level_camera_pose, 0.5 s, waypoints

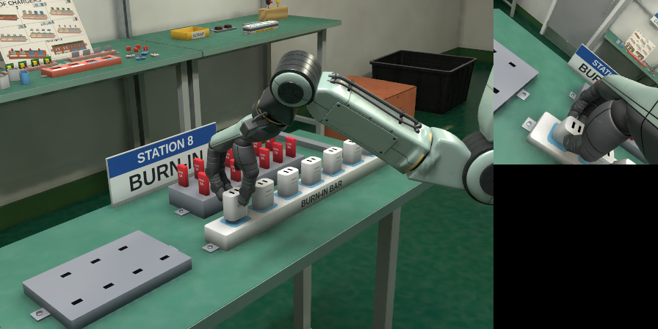R -34 453 977, -1 100 1, -72 -2 69, 24, tips 20 36 148, 31 79 150, 9 79 149, -13 51 67. Camera 540, -1 38 93, 100 3 0
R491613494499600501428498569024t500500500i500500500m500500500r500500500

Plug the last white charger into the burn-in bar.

R491617494499600502428498569009t502528490i498485495m499485494
